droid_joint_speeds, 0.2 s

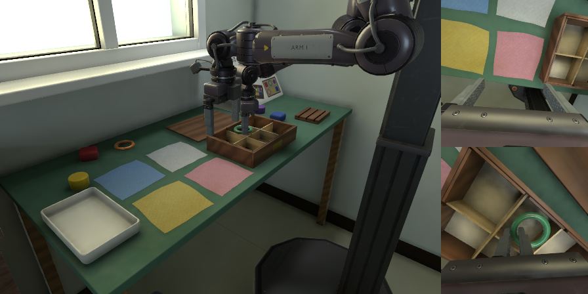R joints 8 3 -38 68 -25 -71 21, 382 -18 58, -1 0 -100, 65 -76 0, 14. L joints -28 2 -4 117 11 -89 -7, 308 221 180, 0 0 -100, 0 -100 0, 110. Torso joints 930. Base. Camera -126 826 482, 53 -72 -45, -81 -59 0

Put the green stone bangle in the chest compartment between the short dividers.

[0.09, -0.02, -0.10, -0.28, 0.11, 0.21, -0.04, 0.91, 0.00, 0.00, 0.00, 0.00, 0.00, 0.00, 0.00, 0.00, 0.000, 0.000, 0.000, 0.00]
